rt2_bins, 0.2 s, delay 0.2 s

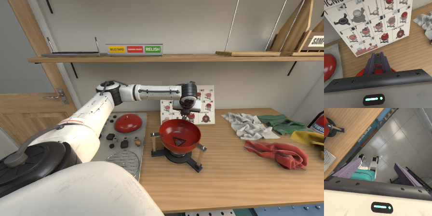R 336 -161 1258, 0 0 -100, 0 -100 0, 128. L 582 397 1026, 51 39 -77, 60 -80 0, 20. Base. Head 50 30. Camera 128 69 1380, 56 66 -50, 77 -64 0

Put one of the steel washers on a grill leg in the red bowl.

0 128 128 128 128 128 128 0 128 128 124 128 128 128 236 128 128 128 128 128
